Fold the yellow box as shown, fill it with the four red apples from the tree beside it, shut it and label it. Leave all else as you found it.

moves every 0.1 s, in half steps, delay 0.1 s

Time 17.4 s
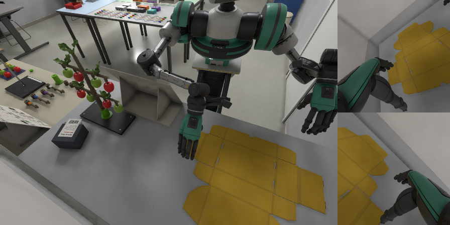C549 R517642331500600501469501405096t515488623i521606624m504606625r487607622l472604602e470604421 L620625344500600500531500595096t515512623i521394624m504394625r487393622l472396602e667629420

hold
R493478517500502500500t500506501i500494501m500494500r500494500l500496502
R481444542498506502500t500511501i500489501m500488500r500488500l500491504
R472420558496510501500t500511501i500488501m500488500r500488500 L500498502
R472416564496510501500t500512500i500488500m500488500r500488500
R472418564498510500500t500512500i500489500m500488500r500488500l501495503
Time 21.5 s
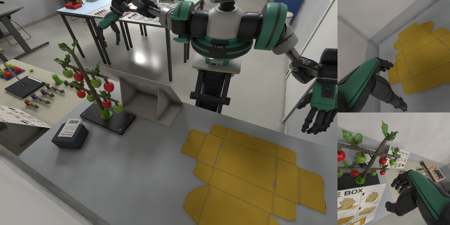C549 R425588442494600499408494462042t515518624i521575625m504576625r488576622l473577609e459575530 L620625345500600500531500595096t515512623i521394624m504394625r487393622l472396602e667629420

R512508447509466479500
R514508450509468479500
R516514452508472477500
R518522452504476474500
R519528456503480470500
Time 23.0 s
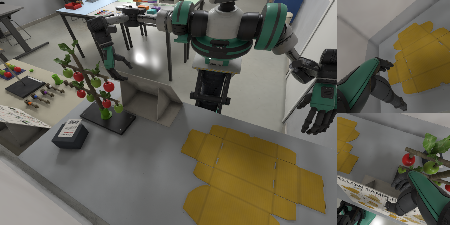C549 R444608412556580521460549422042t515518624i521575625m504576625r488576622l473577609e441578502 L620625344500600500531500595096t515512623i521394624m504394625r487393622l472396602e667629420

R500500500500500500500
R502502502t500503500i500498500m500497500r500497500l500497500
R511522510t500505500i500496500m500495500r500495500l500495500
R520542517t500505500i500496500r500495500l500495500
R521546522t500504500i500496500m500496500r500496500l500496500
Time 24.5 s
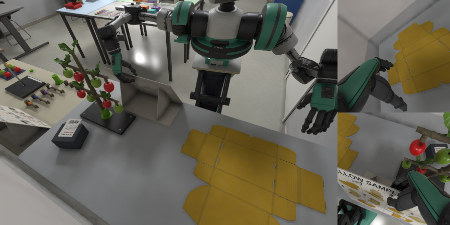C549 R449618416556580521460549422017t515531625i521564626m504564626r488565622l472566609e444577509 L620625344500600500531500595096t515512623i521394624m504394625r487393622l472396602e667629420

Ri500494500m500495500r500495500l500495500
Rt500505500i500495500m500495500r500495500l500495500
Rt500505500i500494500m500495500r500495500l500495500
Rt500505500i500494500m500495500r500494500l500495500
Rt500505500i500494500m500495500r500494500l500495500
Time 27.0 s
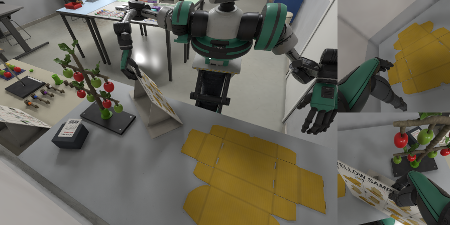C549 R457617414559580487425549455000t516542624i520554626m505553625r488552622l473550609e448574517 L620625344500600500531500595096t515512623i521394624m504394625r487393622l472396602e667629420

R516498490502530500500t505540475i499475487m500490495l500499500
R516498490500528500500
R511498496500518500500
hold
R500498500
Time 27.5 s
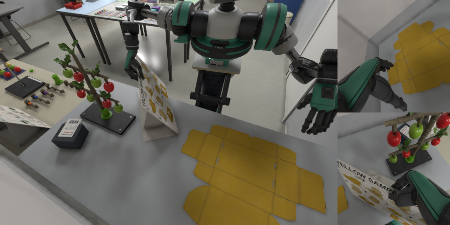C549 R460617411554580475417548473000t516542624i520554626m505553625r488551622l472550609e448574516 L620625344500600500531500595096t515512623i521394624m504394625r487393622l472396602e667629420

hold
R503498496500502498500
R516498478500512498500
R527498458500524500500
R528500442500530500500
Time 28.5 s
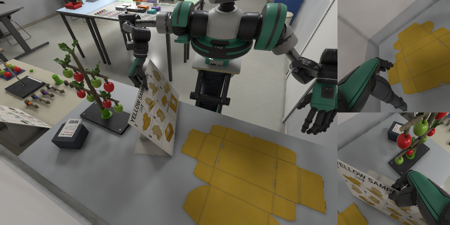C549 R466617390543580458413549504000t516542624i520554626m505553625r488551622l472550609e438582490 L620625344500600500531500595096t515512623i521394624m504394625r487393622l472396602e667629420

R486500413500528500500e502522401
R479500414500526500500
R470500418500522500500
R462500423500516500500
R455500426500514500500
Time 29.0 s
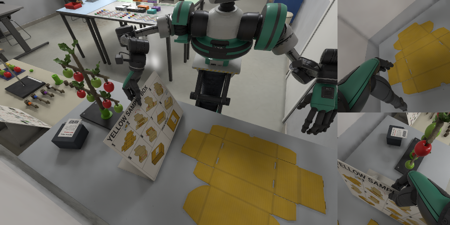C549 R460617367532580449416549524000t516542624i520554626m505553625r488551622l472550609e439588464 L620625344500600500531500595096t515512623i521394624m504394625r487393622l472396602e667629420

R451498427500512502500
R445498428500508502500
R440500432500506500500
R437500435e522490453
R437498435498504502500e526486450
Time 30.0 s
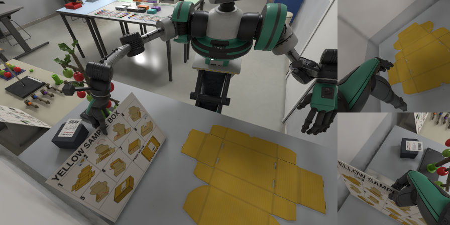C549 R433618333527580447419549532000t516542624i520554626m505553625r488551622l472550610e452586434 L620625344500600500531500595096t515512623i521394624m504394625r487393622l472396602e667629420

hold
hold
hold
R500500500500500500500t503532484i499481491m499493497r500496498 Lt500498501i500502501m500503500r500503500l500502501
Rt501511496i500493498m500498499r500498499 Lt500492501i500508501m500508500r500509500l500506503
Rt500499500i500501500m500501500r500501500l500501500 Lt500489501i500511501m500512500r500512500l500508504
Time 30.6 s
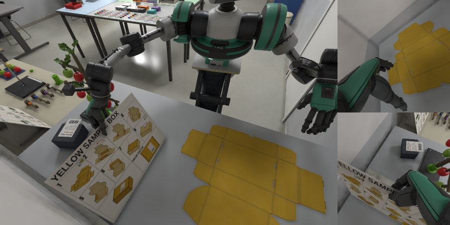C549 R432618333527580446418548531000t516541624i521554626m505553625r488552622l472550609e452586434 L620625344500600500531500595096t515509624i521398625m504397625r488397622l472398604e667629420

Rt500499500i500501500l500502500 Lt500488500i500513500m500512500r500512500
Rt500499500i499502500m501502500r500502500l500503500 Lt500494500i500504500m500501500r500505500l500505502
Rt500499500i500502500m501503500r500503500l500503500 Lt500487501i500506501m500503500r500506500l501506503
Rt500494499i500505499m500506500r500507500l499507500 Lt500497500i500502500m500502500r500502500
Rt500488499i500510499m499511500r500509500l500512500 Lt500498500i500503500m500505500r500504500
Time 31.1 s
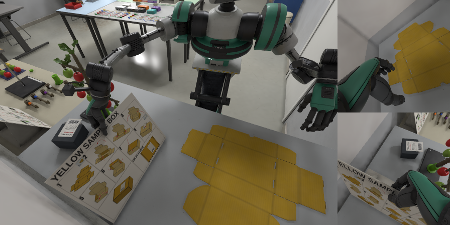C549 R432618333527580446418548531003t516538625i520557626m506556625r488554622l472553609e452586434 L620625344500600500531500595071t515494625i521409626m504406625r488409622l472407608e667629420

Rt499485499i500514499m499515500r500513500l500515500 Lt500501500i500498500m500501500
Rt499483500i500516500m499516500r500516500l500519500 Lt500484499i500506500m500504500
Rt500483500i500517500m499517500r500518500l499517501 Lt499500500i500501500m500502500
Rt500482500i500517500m499519500r500520500l500521499 Lt500493500i500503500m500503500
Rt500487500i500513500m499513500l501513499 Lt500509500i500498500m500501500
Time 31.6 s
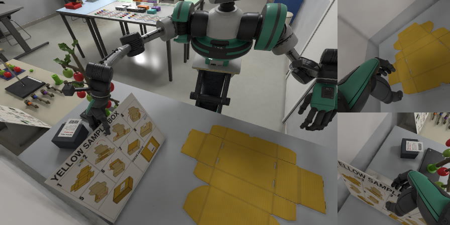C549 R432618333527580446418548531047t515516624i520578625m504579625r488577622l471578610e452586434 L620625344500600500531500595060t515488625i521413626m504411625r488411622l473409609e667629420

Rm500506500r500509500
Rl501501500
hold
Rl500501500
Rl500502500
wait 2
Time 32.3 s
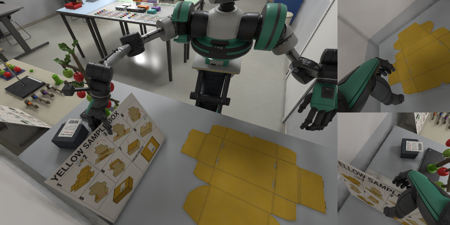C549 R432618333527580446418548531067t515506624i521588625m504588625r488589622l473590609e452586434 L620625344500600500531500595067t515494624i521412626m504412625r488411622l473409609e667629420

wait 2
R497494504
R488472512
R476446523
R470430536500498500500
R475430543500492500500
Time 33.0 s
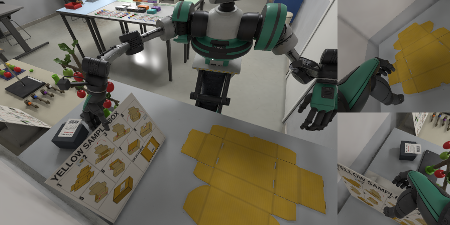C549 R430613336527580446418548531067t515506624i521588625m504588625r488589622l473589609e451584435 L620625344500600500531500595067t515494624i521412626m504412625r488411622l473409609e667629420

R503448531508484501500
R537470512518476503500
R557484497521470505500
R562490494523470506500
R562490494523470506500
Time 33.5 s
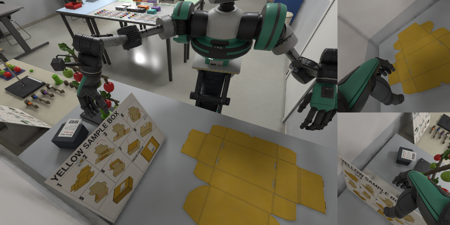C549 R434601342533585460413544521067t515506624i521588625m504588625r488589622l473589609e450579436 L620625344500600500531500595067t515494624i521412626m504412625r488411622l473409609e667629420

R561488496521470505500 L503502494
R561488496521470505500 L522516465502504498500
R563490496523470506500e533476471 L543532434504508499500
R566492494521470505500 L556542416506510499500
R566498494519468505500 L559546412507510497500
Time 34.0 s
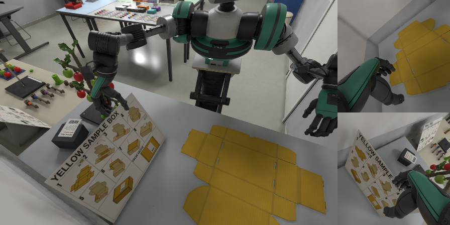C549 R450599342536593488407536504067t515506624i521588625m504588625r488589622l473589609e458574427 L624629337501600502534498594067t515494624i521412626m504412625r488412622l473409609e667627418

R570524495511466506500 L559544412505510497500
R574550496503464507500 L556542414504510499500
R575562498497462508500 L556544414504510499500
R577562498497462506500 L554548415505510497500
R580564496497464506500 L546566424503510494500
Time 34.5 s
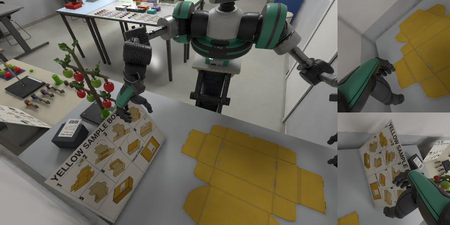C549 R469607341529595507408530477067t515506624i521588625m504588625r488589622l473589609e461578424 L639641314503600509543490590067t515494624i521412626m504412625r488412622l473409609e666620406

R580564496497464506500e502526498 L536584437505512495500
R579562498497462506500e505522497 L531594442505512495500
R579562498497462506500 L529586448505510497500
R577564498497462506500 L515554468503506496500
R575566498497464506500 L504518488
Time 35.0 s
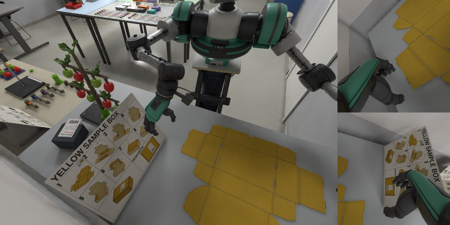C549 R492626341519597513421523443067t515506624i521588625m504588625r488589622l473589609e462587423 L650664296508598516552482584067t515494624i521412626m504412625r488412622l473409609e652615389

R569576501497464504500 L500502498
R560586504496462501500
R554592503496462501500e506536501
R552594502498462502500e510534500
R554594503498462502500e516536499
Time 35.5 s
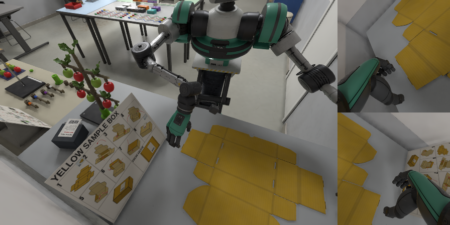C549 R509649341510598516445519418067t515506624i521588625m504588625r488589622l473589609e466597421 L650665296509598515552482583067t515494624i521412626m504412625r488412622l473409609e652616390

R552584502496466499500e516534499
R532552503498478500500
R510520502
hold
hold
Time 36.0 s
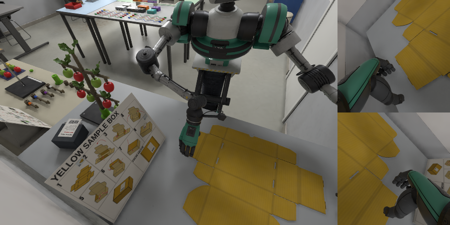C549 R518663341506598517464518409067t515506624i521588625m504588625r488589622l473589609e469602421 L650665296509598515552482583067t515494624i521412626m504412625r488412622l473409609e652616390

R498498500
hold
R498498500
hold
hold
R500498500
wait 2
R500530498 L500530502
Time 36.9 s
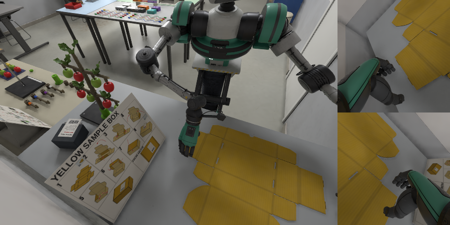C549 R517663341507598517463518409067t515506624i521588625m504588625r488589622l473589609e468602421 L650665296509598515552482583067t515494624i521412626m504412625r488412622l473409609e652616390

R500560498 L500560502
R502562500 L500562500
R500540500 L500542500
R500520502 L500518500
L501514504
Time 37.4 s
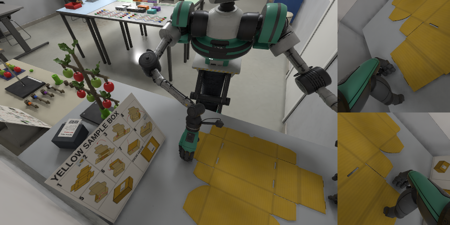C549 R517674340507598516463517409067t515506624i521588625m504587625r488589622l473589609e471606421 L650675295509599514552483584066t515494624i521413626m504412625r488412622l473409609e650618389

Ri501500500
R500510500502500500500 Li500499500
hold
Li500498499m500499500
R502504502m499502501 L500508502
R503500505 L497504504
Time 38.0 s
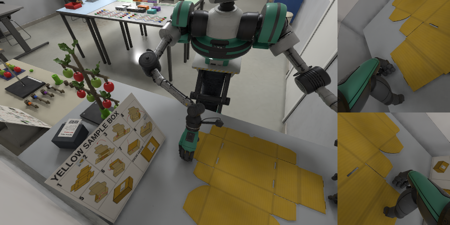C549 R517674340506599514463516408066t515506624i521587625m505587625r488589622l473589609e471607421 L650675296508599513552484584067t515495624i521413625m504412625r488412622l473409609e650618389

R506500513i500501501 L489502506i500498500
R508502524 L479502515
R500502536i499500500 L477502529
R489502545m500499500e470496522 L481502542
R485502546e466494525 L482504548i501500501m500499501
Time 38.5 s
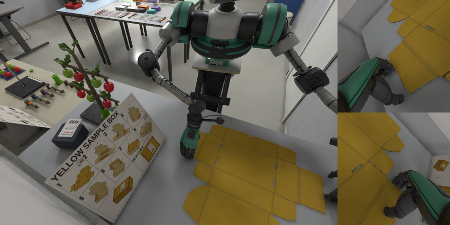C549 R518673344506599515463516409069t515506624i521589626m504590626r488589622l473589609e468607423 L647675298509599514552483584068t515495624i521410625m504412625r488412622l473409609e652621393

R483502546i500499500m500499500e467496527 L480504549i501501501
R482502548m500499500 L480504549
R484502548i501498500m500499500 L480504549i501502500
R485502546 L482504550m500501500
R485502546m500499500 L482504550
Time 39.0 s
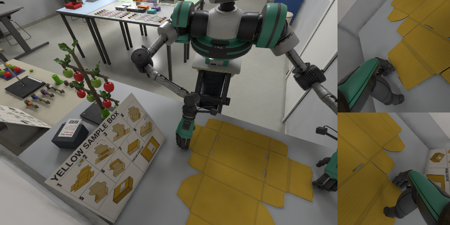C549 R514674357506599515463516409068t515506624i521589625m504589625r488589622l473589609e459606431 L642675310509599513552484584069t515495624i521411626m504411626r488412622l473409609e660626406

R483502546 L480504549i501501500
R483502546 L480504549
R485502546 L482504548
R484502548 L482504548m501501500
R482502548 L480504549
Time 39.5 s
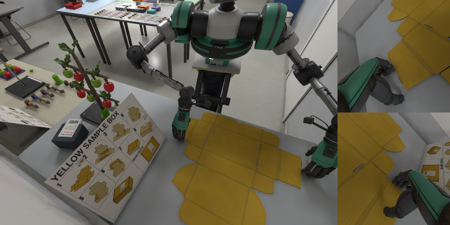C549 R509674370506599515463516409067t515506624i521588625m504588625r488589622l473589609e451606442 L638675324509599513552484584067t515495624i521413625m504411625r488412622l473409609e667628418

R483502546e477488533 L480504549i500499500
R485502546 L480504549
R485502546 L482504550
R483502546 L482504550
R483500544 L483504546
